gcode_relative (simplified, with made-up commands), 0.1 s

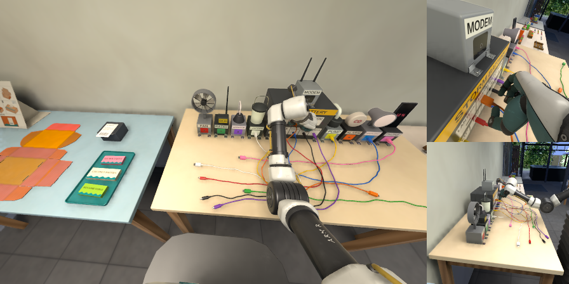R 651 -356 130, 44 -1 -90, 8 -100 5, 13, tips 18 27 107, 17 66 108, 7 43 73, -10 40 66, -21 38 58. Base. Camera 96 3 582, 67 6 -74, 8 -100 -1

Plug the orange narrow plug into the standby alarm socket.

G91 G1 X-4.5 Y-0.2 Z4.2 A0.0 B0.0 C0.0 S12.7
